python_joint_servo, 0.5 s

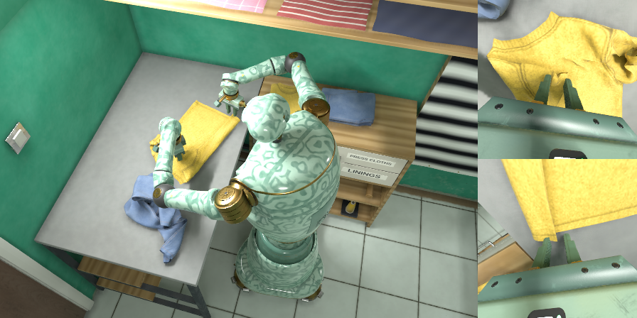R joints 95 46 -99 99 -124 92 -71, 514 -237 33, 0 0 -100, 99 13 0, 26. L joints 71 20 -62 86 106 -128 -14, 539 105 36, 0 -1 -100, 91 -41 0, 26. Torso joints 259. Base. Camera -310 647 1501, 36 -40 -84, -77 -64 -2
right.servo_j([1.657, 0.804, -1.726, 1.726, -2.166, 1.613, -1.237])
right.gripper.move(0.026)
left.servo_j([1.236, 0.357, -1.084, 1.503, 1.846, -2.227, -0.238])
left.gripper.move(0.026)
torso.move(0.259)
base.move(0.000, 0.000, 0.000)

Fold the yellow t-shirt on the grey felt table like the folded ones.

right.servo_j([1.715, 0.767, -1.711, 1.675, -2.131, 1.665, -1.282])
right.gripper.move(0.043)
left.servo_j([1.317, 0.336, -1.100, 1.454, 1.916, -2.262, -0.142])
left.gripper.move(0.042)
